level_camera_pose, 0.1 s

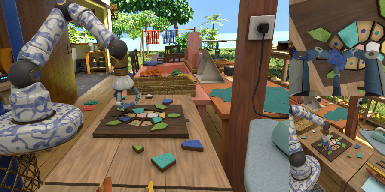R -91 293 823, 5 100 8, 69 2 -73, 35, tips 0 -26 132, 21 12 132, -22 12 132. Base. Camera 348, -1 28 96, 100 4 0
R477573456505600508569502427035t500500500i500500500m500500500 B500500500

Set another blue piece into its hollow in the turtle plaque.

R478575460507599510556504417020t500503498i494497497m505498497
